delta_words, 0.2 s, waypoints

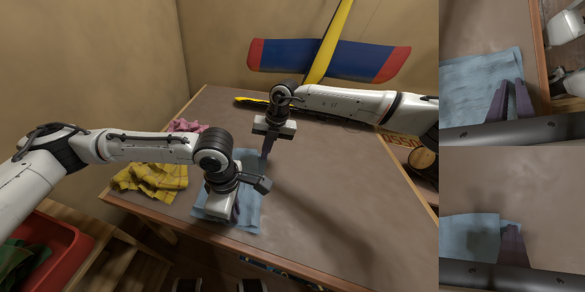R 176 436 381, 1 100 0, 96 -1 -28, 0. L 43 433 156, 20 98 -6, -31 0 -95, 14. Base. Head 0 45. Camera 1229, 0 71 71, 100 0 0

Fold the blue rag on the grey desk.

R right 2 up 5 away 3 cw 1 tipleft 1 open 15 L down 3 B500500500 E501500
